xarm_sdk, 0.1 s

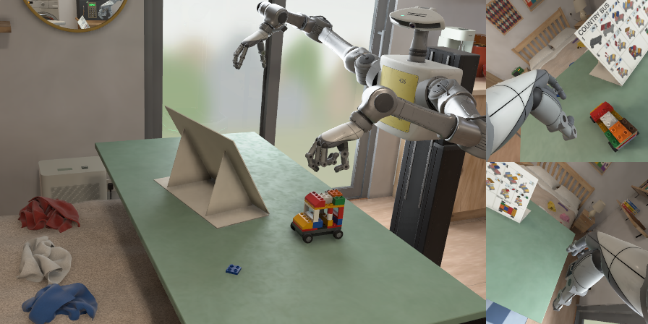R 510 -440 328, 0 0 -100, 100 0 0, 104, tips 9 -10 133, 25 112 135, 6 113 135, -11 113 131. L 682 483 222, 3 -5 -100, -98 19 -4, 25, tips 15 -22 122, 17 -80 123, 6 -47 80, -11 -44 71. Base. Camera 1457 1680 749, -38 -86 -34, -92 38 6
right.set_servo_cartesian([510.5, -439.6, 327.9, 179.9, -0.2, 89.9])
right.set_gripper_position(850)
right.move_thumb(8.8, -10.0, 133.1)
right.move_index(24.9, 112.3, 134.9)
right.move_middle(6.5, 112.7, 135.3)
right.move_ring(-11.4, 113.1, 131.3)
left.set_servo_cartesian([681.7, 482.7, 222.0, -177.9, -2.4, -101.2])
left.set_gripper_position(208)
left.move_thumb(15.0, -21.8, 121.8)
left.move_index(16.7, -80.0, 123.4)
left.move_middle(6.2, -46.7, 80.3)
left.move_ring(-10.7, -43.6, 71.4)
base.move(0.0, 0.0, 0.0)

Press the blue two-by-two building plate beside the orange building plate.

right.set_servo_cartesian([510.1, -442.8, 326.6, 179.9, -0.2, 89.9])
right.move_thumb(8.8, -9.9, 133.1)
right.move_index(24.9, 112.2, 134.9)
right.move_middle(6.5, 112.7, 135.4)
right.move_ring(-11.4, 113.0, 131.4)
left.set_servo_cartesian([681.3, 479.7, 223.3, -177.9, -2.2, -101.1])
left.move_thumb(15.0, -21.3, 121.7)
left.move_index(17.4, -80.3, 123.3)
left.move_middle(6.2, -46.7, 80.4)
left.move_ring(-10.7, -43.9, 71.0)
base.move(3.8, 13.0, -0.8)
